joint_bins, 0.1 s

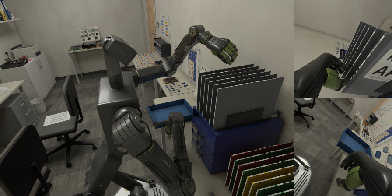R joints 31 22 -58 129 51 -83 -8, 261 37 113, 0 1 -100, 4 100 1, 32, tips 15 23 124, 21 70 126, 4 71 125, -13 71 122, -27 73 109. L joints 87 17 -35 82 78 -79 -41, 568 11 525, 57 -26 -78, 1 95 -30, 18, tips 15 -30 124, 21 -64 125, 4 -63 125, -12 -64 121, -28 -66 109. Torso joints 446. Base. Camera 59 -716 834, 11 86 -50, 98 -18 -10

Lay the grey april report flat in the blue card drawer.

128 128 128 128 128 128 128 85 128 128 128 128 128 128 128 128 128 128 128 128 128 128 128 120 130 127 136 126 131 129 48 128 128 128 128 128 128 128 128 128 128 128 128 128 128 128 128 128 128 128
